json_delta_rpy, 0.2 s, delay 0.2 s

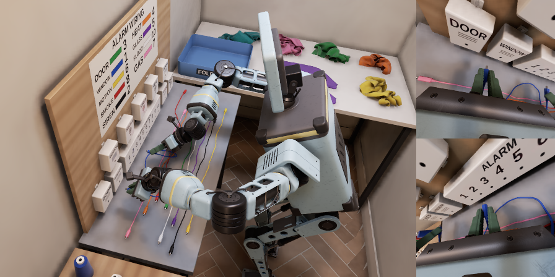R 616 115 900, 76 27 -59, -4 -89 -45, 11. L 628 335 903, 65 -16 -74, 2 -97 22, 11. Base. Camera 249 1095 1975, 10 -72 -69, -97 -22 9

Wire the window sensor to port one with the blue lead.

{"right": {"position": {"x": 0.4, "y": 1.0, "z": 0.1}, "grip": 0.00}, "left": {"position": {"x": 0.5, "y": -0.2, "z": 0.4}, "grip": 0.00}}
